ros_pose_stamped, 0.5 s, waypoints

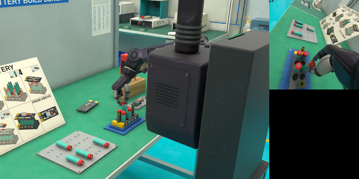R 464 -245 91, -21 2 -98, 40 91 -7, 6, tips 12 26 104, 14 52 105, 6 37 52, -8 36 47, -18 35 43. Base. Camera -317 674 605, 58 -74 -35, -78 -62 3
pose: {position: {x: 0.4637, y: -0.2449, z: 0.0908}, orientation: {x: -0.206, y: -0.973, z: 0.012, w: 0.105}}
gripper: {position: 0.0062}
thumb: {thumb_x: 0.0124, thumb_y: 0.0260, thumb_z: 0.1044}
index: {index_x: 0.0137, index_y: 0.0521, index_z: 0.1051}
middle: {middle_x: 0.0056, middle_y: 0.0375, middle_z: 0.0524}
ring: {ring_x: -0.0084, ring_y: 0.0362, ring_z: 0.0470}
little: {little_x: -0.0182, little_y: 0.0347, little_z: 0.0427}
base: {forward: 0.0000, left: 0.0000, turn_left: 0.000}

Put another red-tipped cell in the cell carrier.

pose: {position: {x: 0.4495, y: -0.2470, z: 0.0791}, orientation: {x: -0.205, y: -0.978, z: -0.020, w: 0.010}}
gripper: {position: 0.0000}
thumb: {thumb_x: 0.0144, thumb_y: 0.0350, thumb_z: 0.1024}
index: {index_x: 0.0147, index_y: 0.0438, index_z: 0.1025}
middle: {middle_x: 0.0056, middle_y: 0.0375, middle_z: 0.0523}
ring: {ring_x: -0.0087, ring_y: 0.0357, ring_z: 0.0466}
little: {little_x: -0.0178, little_y: 0.0347, little_z: 0.0427}
